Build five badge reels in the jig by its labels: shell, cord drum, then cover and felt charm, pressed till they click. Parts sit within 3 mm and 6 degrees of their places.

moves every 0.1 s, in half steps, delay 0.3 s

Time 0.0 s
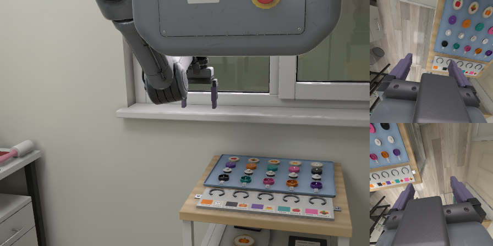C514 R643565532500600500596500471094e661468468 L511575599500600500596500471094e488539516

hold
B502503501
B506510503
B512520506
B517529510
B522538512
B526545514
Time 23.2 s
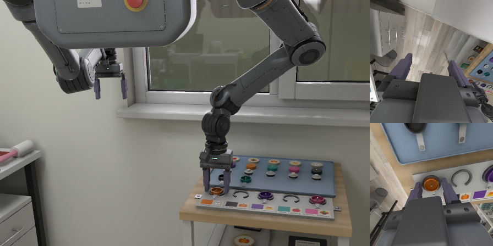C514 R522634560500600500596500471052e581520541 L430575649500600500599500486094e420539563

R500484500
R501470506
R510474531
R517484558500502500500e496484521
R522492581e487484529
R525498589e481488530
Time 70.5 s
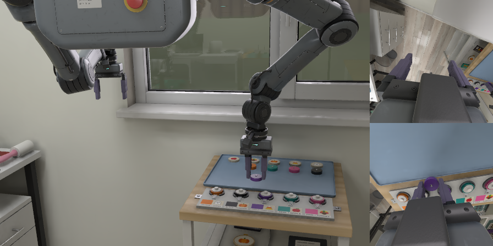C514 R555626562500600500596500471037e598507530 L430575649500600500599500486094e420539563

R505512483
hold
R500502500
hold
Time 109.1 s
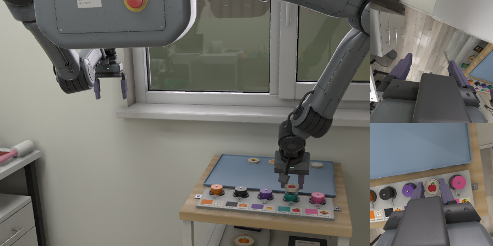C514 R577625545515586548596500471041e609500500 L430575649500600500599500486094e420539563

R500500500
hold
hold
R500504502491502504500
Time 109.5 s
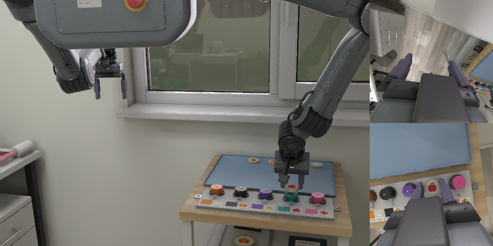C514 R577625545515586548596500471042e609500500 L430575649500600500599500486094e420539563

R502506502483504505500
R502506502486504503500
R500510500
R498512498
R500510498
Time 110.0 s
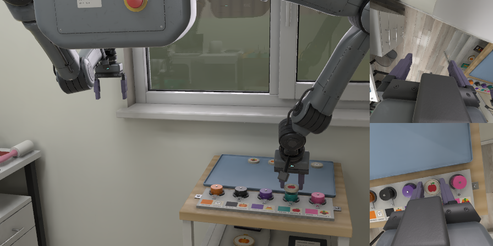C514 R577626546513590543595500470042e609499501 L430575649500600500599500486094e420539563

R500514498
R500516498
R500518498
R500516498500500500516
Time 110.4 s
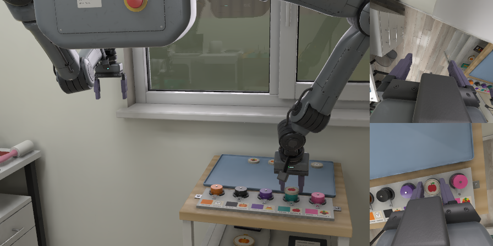C514 R577628545514591540595499469042e609500502 L430575649500600500599500486094e420539563

R500510500
R500502502
R500500502
hold
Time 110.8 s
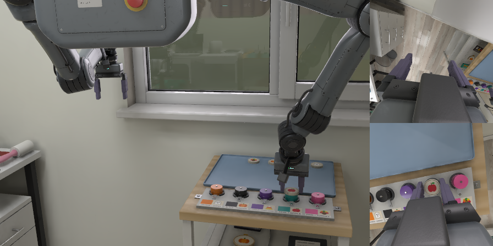C514 R577628545513590541595500469042e608500502 L430575649500600500599500486094e420539563

hold
hold
hold
hold
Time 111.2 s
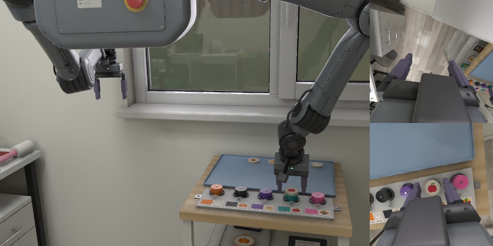C514 R577628545514590540595500469058e608500502 L430575649500600500599500486094e420539563

R500484500
R501472504
R512476532
R519488564
R524496583
R528502590e494506542
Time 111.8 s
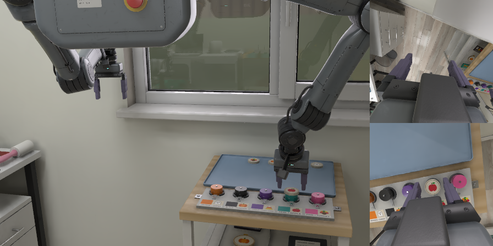C514 R577625546514590540595500469058e609498500 L430575649500600500599500486094e420539563

R528506592
R529506594
R529506594498498500500
R529506594
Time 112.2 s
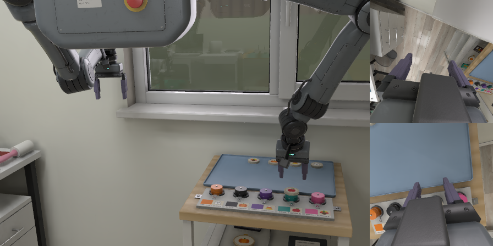C514 R583624562513590541595500469058e609498506 L430575649500600500599500486094e420539563

R529506594500500500500e478516553
R526506593e473516560
R528506592
R528506592
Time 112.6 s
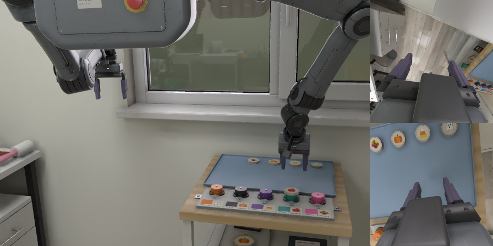C514 R589626583513591540595500470058e606501516 L430575649500600500599500486094e420539563

R527506586
R522508579
R517514558
R510518533
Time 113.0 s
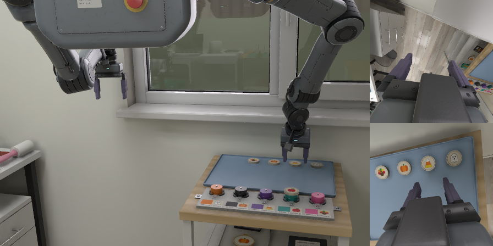C514 R595627604513591540595500470058e599506529 L430575649500600500599500486094e420539563

R505512513
R501504504
hold
hold
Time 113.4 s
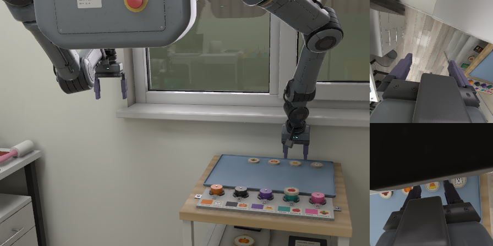C514 R599630617513591540595500470058e590511538 L430575649500600500599500486094e420539563

hold
R500518500
R500532498500500500478
R497524496
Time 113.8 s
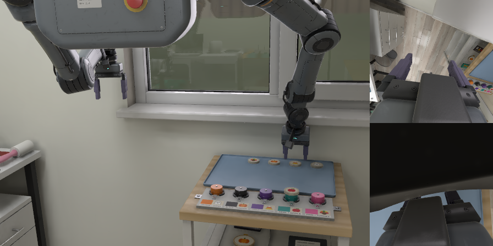C514 R599631618513591540595500470058e590512538 L430575649500600500599500486094e420539563

R502508500
hold
hold
hold
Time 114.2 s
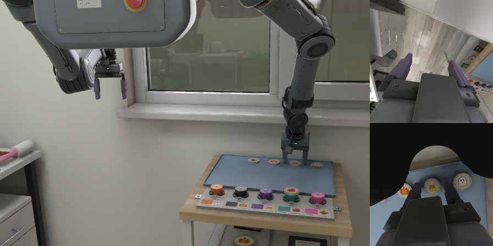C514 R599635618513591540595500470058e587515539 L430575649500600500599500486094e420539563

hold
R500500500
hold
hold
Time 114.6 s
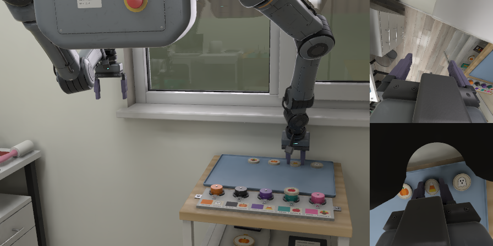C514 R599635618513591540595500470038e586516539 L430575649500600500599500486094e420539563

R500484500e511482502
R497470496
R485470474
R467480443
R454486423
R451488416500498500500e541476449
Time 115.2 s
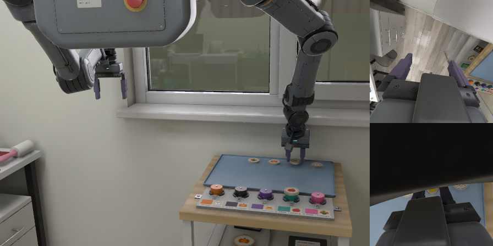C514 R599632617513591540595500470038e589512539 L430575649500600500599500486094e420539563

R449490414e534478453
R447492415e527484452
R446494413e522486457
R448492412500498502500e519488460
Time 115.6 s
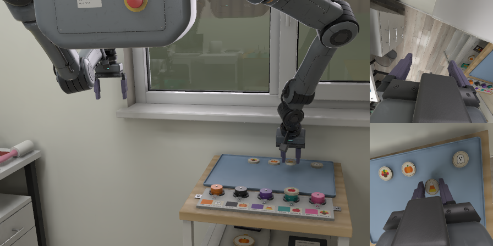C514 R590628602513591540595500470038e599506528 L430575649500600500599500486094e420539563

R449492414e517488462
R448492412
R446492413
R451492414
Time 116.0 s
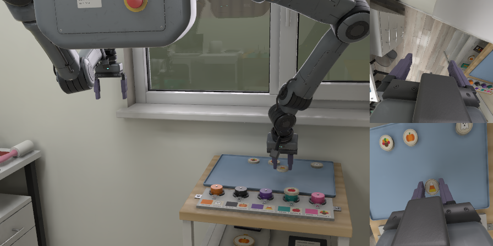C514 R578626583512591541596500471038e604503518 L430575649500600500599500486094e420539563

R452494420
R455498425
R467506445e497512494
R481512465e495512505
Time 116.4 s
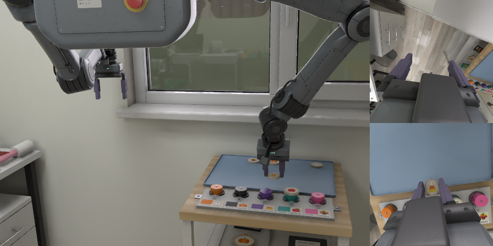C514 R567624563512591541596500471038e606502510 L430575649500600500599500486094e420539563

R491510487
R497506494500498500496
hold
hold
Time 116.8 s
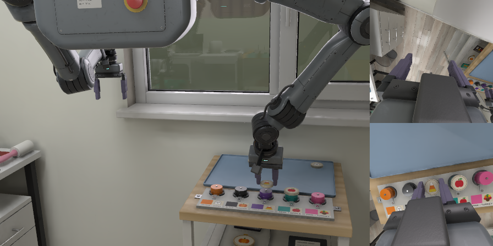C514 R559625551512591541596500471039e606505508 L430575649500600500599500486094e420539563

hold
hold
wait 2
R500506502
R500512502500502498500
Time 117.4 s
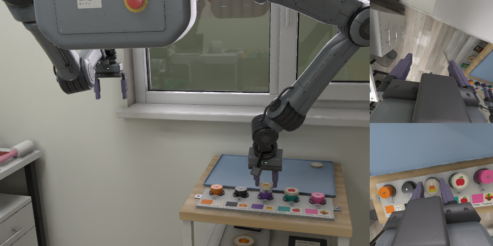C514 R559625550512591541596500472042e606505508 L430575649500600500599500486094e420539563

R500512500
R500510500
R502514500
R500516498
R499516496
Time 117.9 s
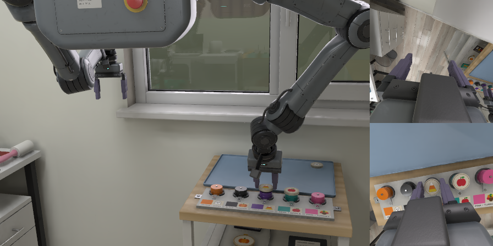C514 R559627550513591541596500471042e605507509 L430575649500600500599500486094e420539563

R499514496498500500516
R502506498
R500500500
R500498500
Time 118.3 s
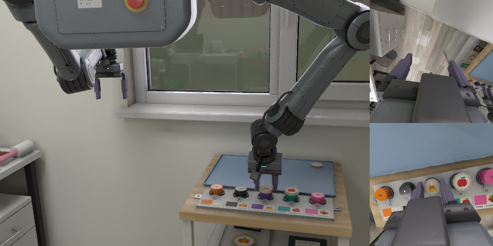C514 R559628550513590541596500471042e604508510 L430575649500600500599500486094e420539563

hold
hold
hold
hold
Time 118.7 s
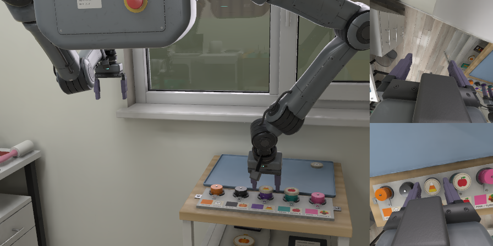C514 R559628550512591540596500471058e605508510 L430575649500600500599500486094e420539563

hold
R500484500
R503472506
R512476532
R518488562
R523498585e496494531
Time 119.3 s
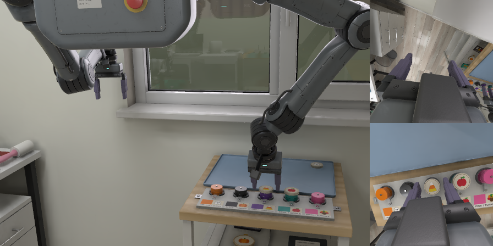C514 R559627550512591540596500471058e605507509 L430575649500600500599500486094e420539563

R526504593e492498540
R529504596e488504541
R529506594e486506542
R528506592500502500500e482508542
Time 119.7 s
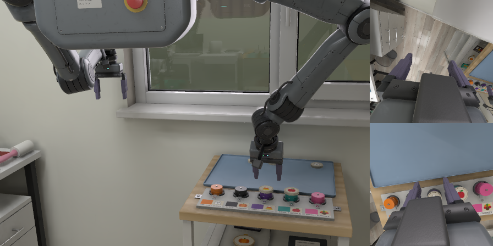C514 R563624562512591540596500471058e606504512 L430575649500600500599500486094e420539563

R529506594e478510545
R529506594e475512548
R529506594e473514548
R529506594e469514549
